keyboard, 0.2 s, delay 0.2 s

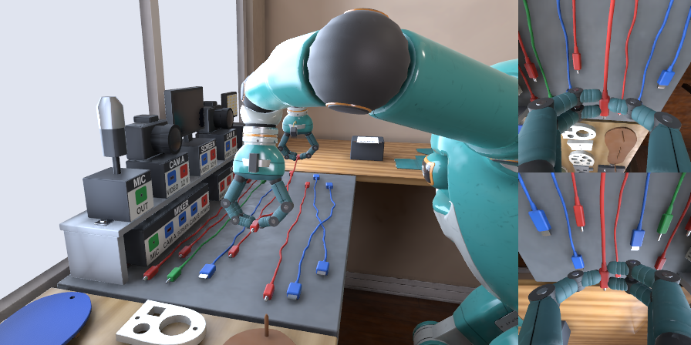R 118 277 1140, 4 98 19, -98 1 20, 7, tips 0 -13 130, 12 11 131, -12 11 131. L -9 273 614, -6 98 -18, 97 1 -25, 7, tips 0 13 129, 12 -12 130, -12 -12 130. Base. Camera 346, 0 27 96, 100 1 0

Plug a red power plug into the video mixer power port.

R> a10 r2 s18 q8 x7 L> a3 r7 w6 e8 x7
